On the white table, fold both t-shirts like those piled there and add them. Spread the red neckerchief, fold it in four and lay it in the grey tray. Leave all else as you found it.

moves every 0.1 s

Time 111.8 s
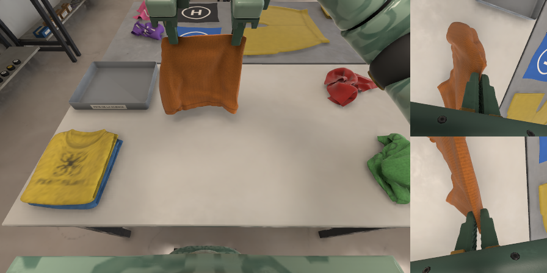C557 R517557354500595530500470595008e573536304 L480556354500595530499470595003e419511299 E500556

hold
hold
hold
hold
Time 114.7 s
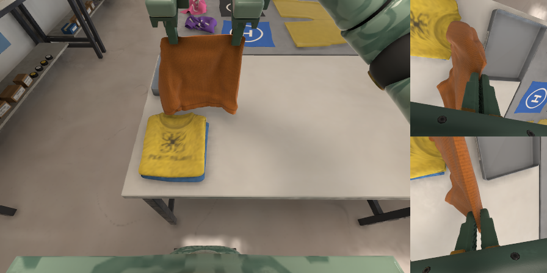C557 R517557354500595530500470595008e573536304 L480556354500595530499470595003e419511299 E500556

B488544500
B489540500
B491535500
B493528500
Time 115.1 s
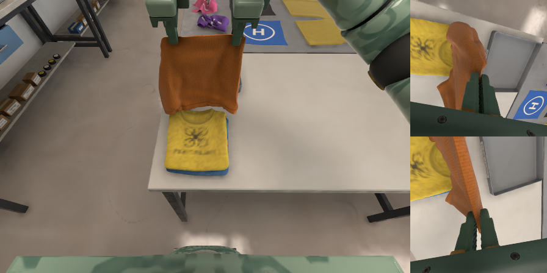C557 R517557354500595530500470595008e573536305 L480556354500595530499470595003e419511299 E500556

B495521500
B496515500
B498509500
hold
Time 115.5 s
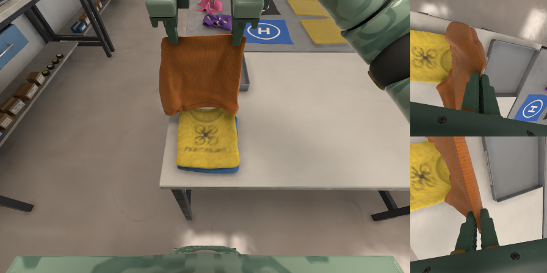C557 R517557354500595530500470595008e573536304 L480556354500595530499470595003e419511299 E500556

hold
hold
hold
hold
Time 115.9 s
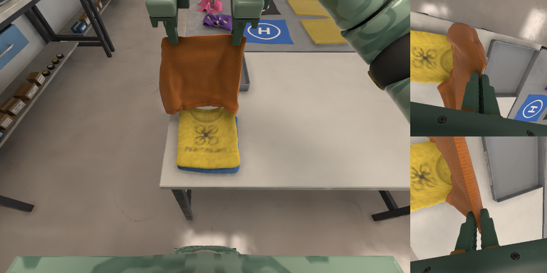C557 R517557354500595530500470595008e572536304 L480556354500595530499470595003e419511299 E500556

hold
hold
hold
hold
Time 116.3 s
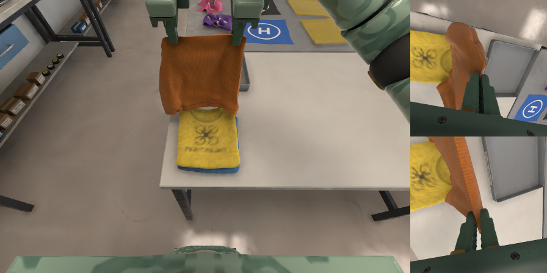C557 R517557354500595530500470595008e572536304 L480556354500595530499470595003e419511299 E500556

hold
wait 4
R501499504 L501500504
R502500509 L503500509
R503501512 L503500511
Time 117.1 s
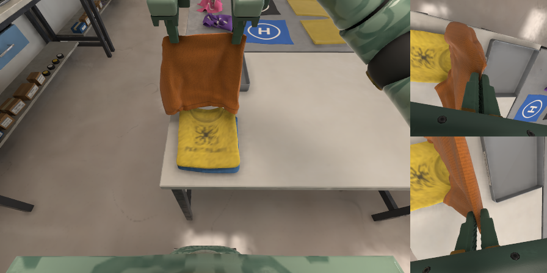C557 R517557356500595530500470595008e572537305 L480557356500595530499470595003e421512299 E500556

R504501512 L503501511
R504501511501500500500 L503502511
R503501510 L503502511
R503502510 L503502510501500500500
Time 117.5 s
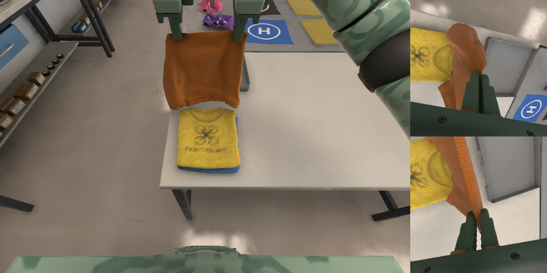C557 R519558361500595530500470595008e570538305 L482557361500595530500470595003e425514301 E500556

R503503510 L503503510
R503505510 L503505509
R503506509 L503506508
R502509509 L503509509
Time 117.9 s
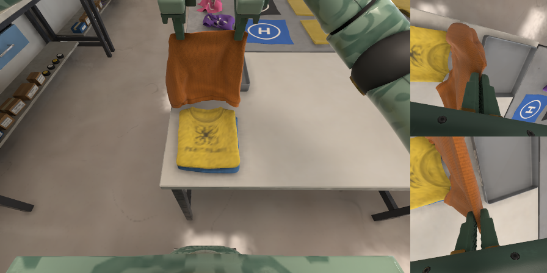C557 R520560365500595530500470595008e568540305 L483559365500595530500470595003e428516302 E500556

R502511508 L503512508
R502514507 L502514507
R502514505 L501513505
R501510500501500500500 L501510499501500500500
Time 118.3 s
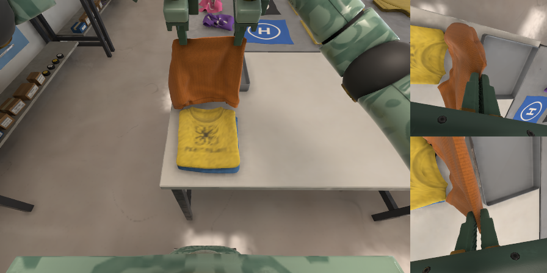C557 R521566368500595530500470595008e566544305 L484565368500595530500470595003e430520303 E500556

R501507495502500500500 L500507494502500500500
R501506489502500500500e509513497 L500505488502500500500
R501506484502500500500 L500505484502500500500
R501505482502500500500 L501505482
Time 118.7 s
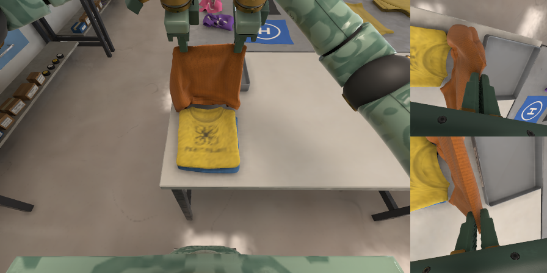C557 R521569365500594533500467594008e570548304 L484568364500594533500467594003e426520303 E500556

R501504482 L500504482501500500500
R500503482501500500500 L500503483502500500500
R500503483501500500500 L500502484
R500502484501500500500 L500502484501499500500
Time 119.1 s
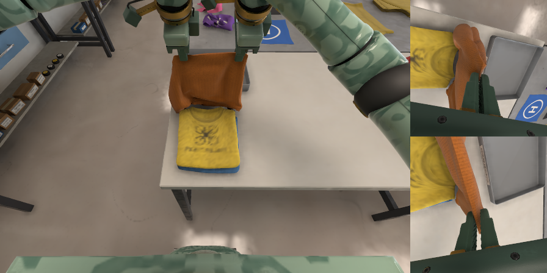C557 R521571357500593536500464593008e576550302 L484570357500593536500464593003e421520302 E500556

R501502484501499500500 L500502484501499500500
R500502485501499500500 L500503484501500500500
R500503485501500500500 L500503485501500500500
R500504486502500500500 L499503486502500500500
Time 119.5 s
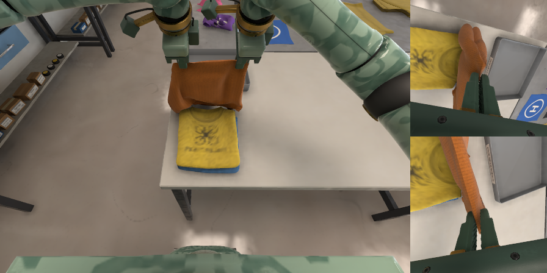C557 R521572352499593537499463593008e580551301 L484571352500593537500463593003e418519301 E500556

R500505486502500500500 L500504487502500500500
R500505487502500500500 L500505488502500500500
R500505488502500500500 L500505488502500500500
R500506489502500499500e504507497 L500506489502500500500
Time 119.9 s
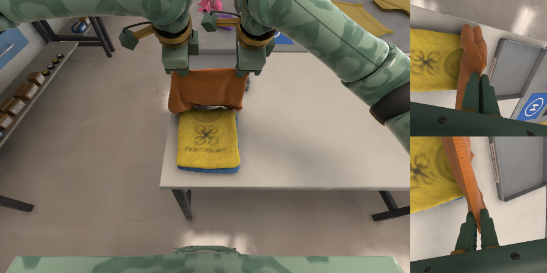C557 R521574346499591541500459591008e583553300 L484573346500592540500460592003e416519300 E500556

R500507489 L500507489502500501500
R500507489501500500500 L499507489502500501500
R500507490502500500500 L499507490502500500500
R500507491502500500500 L500507491502500500500
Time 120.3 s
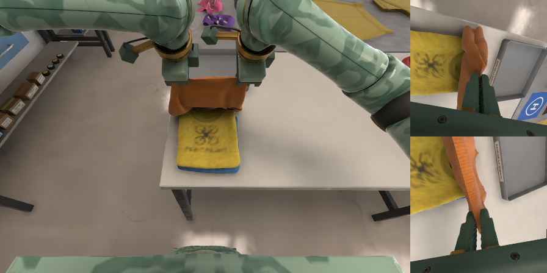C557 R521577342500590543499457590008e585555298 L484577342500590543500457590003e414519300 E500556

R500508492502500500500 L500508491502500500500
R500508492 L500507492502499500500
R500507492501500500500 L499507493
R499504495501500500500 L500504495501500500500
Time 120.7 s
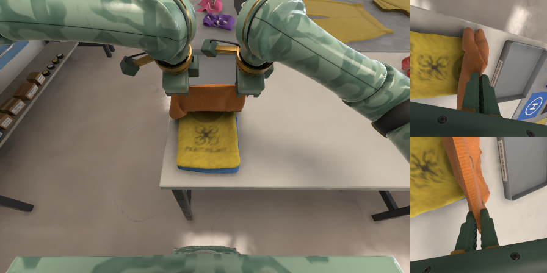C557 R521581339500589545500455589008e586558297 L484580338500589545500455589003e414520300 E500556

hold
hold
hold
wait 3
R500501496 L499502496501500500500
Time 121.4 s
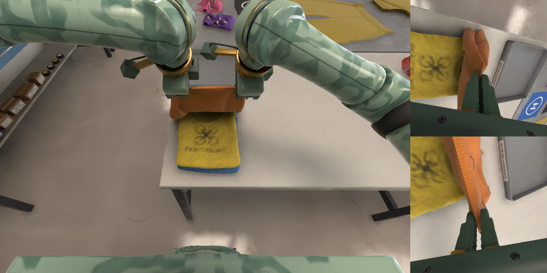C557 R521581338500589545500455589008e586558297 L484580338500589545500455589003e414521300 E500556

R501504492501500500500 L499504493
R501506490 L500505491501500500500
R500506491501500500500 L500506491501500500500
R500506491501500500500 L500507490501500500500
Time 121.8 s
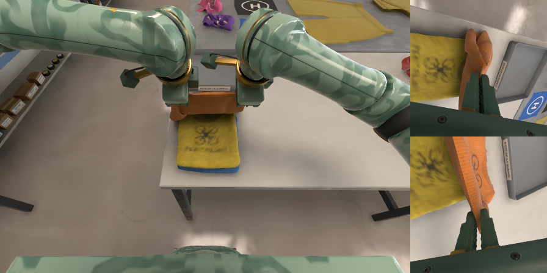C557 R521583335500589546500454589008e587559296 L484583335500589546500454589003e413521300 E500556

R500506490501500500500 L499506490502499500500
R500507489501500500500 L499506489
R500507489501500500500e502508496 L500507489
R500507489501500500500 L500508489501500500500
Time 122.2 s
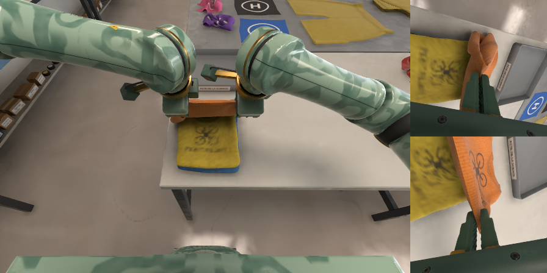C557 R521587330499588548500452588008e589562295 L484586330500588548499452588003e413522300 E500556

R500508489502500499500 L500508489502500500500
R500509488 L499508489502500501500
R500509488501500500500 L499509488502500501500
R500509488501500500500 L500509488
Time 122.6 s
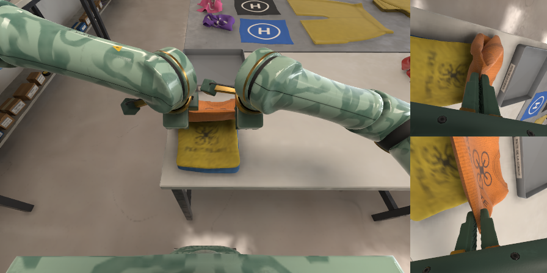C557 R521591326500587550500450587008e589564293 L484590325500586550500450586003e414523300 E500556

R500510488501500500500 L500509488501500500500
R500509488502500500500 L500510488501500500500
R500509488 L500510489502500500500
R500510488501500500500 L500510489
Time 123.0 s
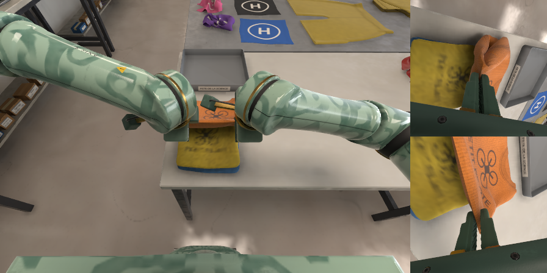C557 R521594321500586552500448586008e590567292 L484594321500586552500448586003e415525301 E500556

R500510489501500500500 L499510488502500500500
R500511489501500500500 L499510488
R500511488502500500500 L500510488
R500511488 L500511489501500500500
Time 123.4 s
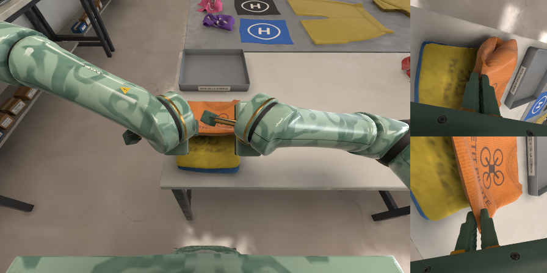C557 R521600316500584554500446584008e591570290 L484599316500585553500447585003e417527302 E500556

R500510489501500500500e500511494 L500510489502500500500
R500510489501500500500 L499510489
R500510489 L499510489501500500500
R500509489501500500500 L499510489501499500500
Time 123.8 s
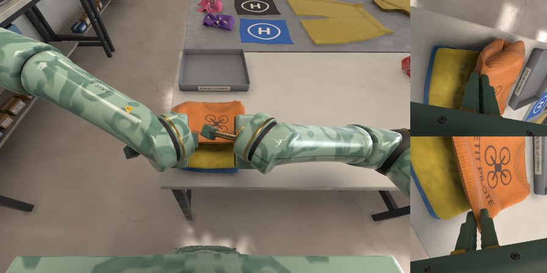C557 R521603312500584555500445584008e591574287 L483603312500584554500446584003e419530303 E500556

R500509490 L500510489
R500510490 L500509490501500501500
R500510490501500500500 L500509491
R500509490 L499509491501500500500
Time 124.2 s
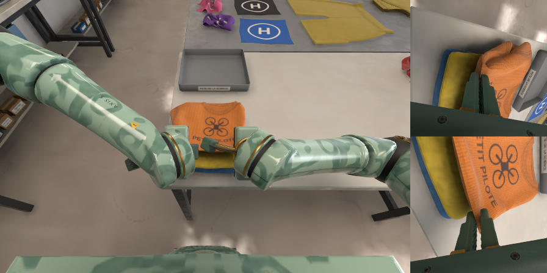C557 R521608307500583556500444583008e591577285 L483607308499583556500444583003e422533303 E500556

R500508491 L499509491
R500508492 L500508491
R500508492 L500507491
R500507492 L500507492
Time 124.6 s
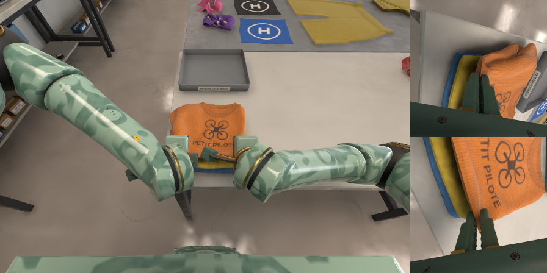C557 R521612304500583556500444583008e591580283 L483611304500583556500444583003e424536304 E500556

R500506492 L500507493
R500504495 L500504495
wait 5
R500500500
hold
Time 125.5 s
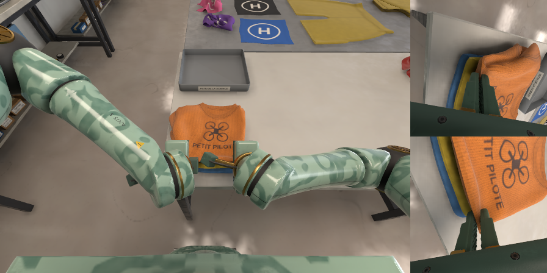C557 R521613303500583556500444583008e591581282 L483612302500583556500444583003e426537304 E500556

hold
hold
R500494502 L500494502
R500489504 L500489504
R499486505499500499500 L500487506
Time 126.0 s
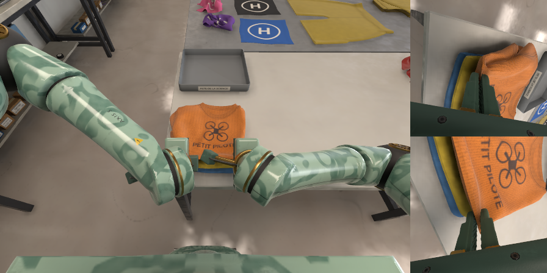C557 R521611304500583556500444583008e591580283 L483610303500583556500444583003e425535304 E500556

R499486506 L500486507499500500500
R499485507499500500500 L500485507
R500485507e500483511 L500485508499500500500
R500485507499500500500e501477514 L500485508499500500500
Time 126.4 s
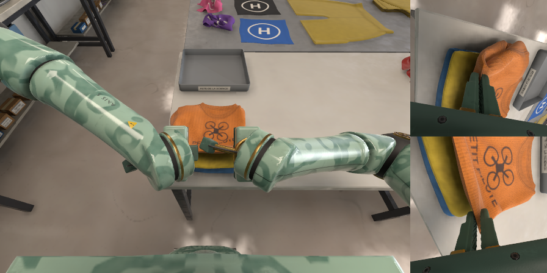C557 R520605307500584554499446584008e590575287 L483604307500584554500446584003e422531303 E500556

R500484509 L500484509499500500500
R500484510498500500500 L499484510499500500500
R500484510498500500500 L500484510499500500500
R500484511 L500483511499500500500
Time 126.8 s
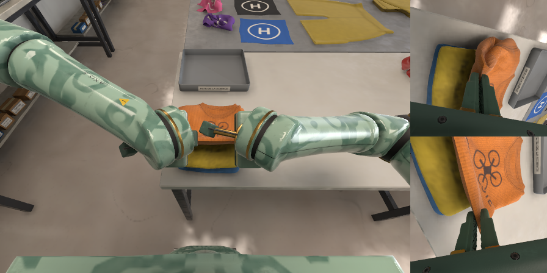C557 R520600310500585553500447585008e590567292 L483599310500585553500447585003e419526302 E500556

R500483511499500500500 L500483511498500500500
R500483511498500500500 L500483512
R500483512498500500500 L500483512499500500500
R500483513498500500500 L500483512498499500500
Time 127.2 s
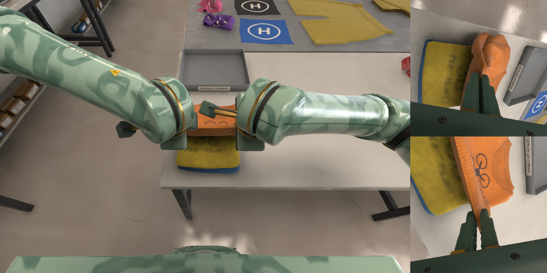C557 R520592316500586550499450586008e590562294 L483591316500586551500449586003e416522301 E500556

R500483513498500500500 L500483512498500500500
R500483513498500500500 L500483513498500500500
R500483513498500500500e497491504 L499483514498500500500
R500483514498500500500 L500484514498500499500
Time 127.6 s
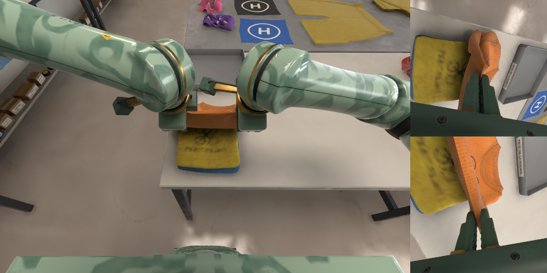C557 R520585322500588547500453588008e590557296 L483584322499588548500452588003e413518299 E500556

R500484514498500500500 L500484514498500499500
R500484514498500500500 L500483515498500500500
R500483514498500500500 L500483515498500500500
R500484514498500500500 L500484514498500500500
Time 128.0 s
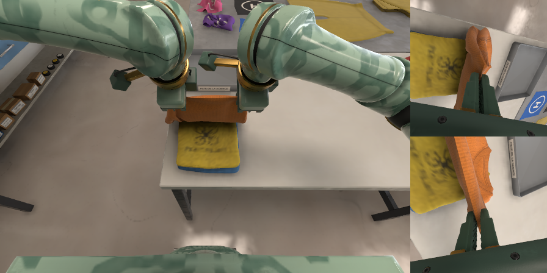C557 R520579327500589545499455589008e588552298 L483578327500589545500455589003e412516298 E500556

R500484515498500500500 L499485514498499500500
R499484514498500500500 L500484514498500500500
R500484513498500500500 L500484513498500500500
R500485513498500500500 L499484513497500500500
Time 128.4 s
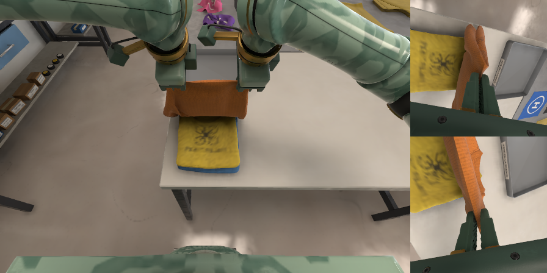C557 R520572334500591541499459591008e586547300 L483571334500591541500459591003e413514298 E500556

R499485513498500500500e493493504 L499485512497500500500
R499485512497500500500e492493504 L500485512498500500500
R500485512497500500500 L500486512498500500500
R500485512498500500500 L500486512498500500500
